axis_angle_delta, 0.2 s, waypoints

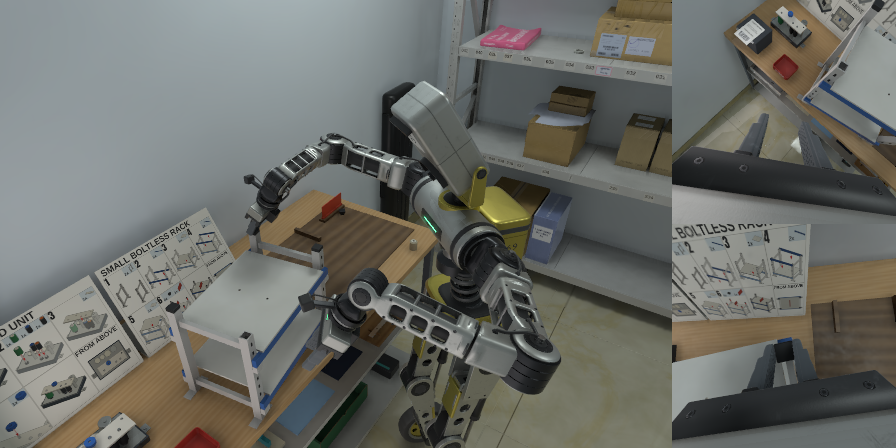R 540 -304 1117, 38 -32 -87, -65 -76 0, 25. L 491 281 1183, 51 -18 -84, -34 -94 0, 43. Base. Camera 595 955 1943, -20 -81 -55, -97 26 -3

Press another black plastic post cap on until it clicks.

right position: -0.1 0.0 0.1; rotation: -0.45 0.89 -0.02 0.1; gripper: 4.0
left position: 0.0 0.0 0.0
base: 0.0 0.0 0.0
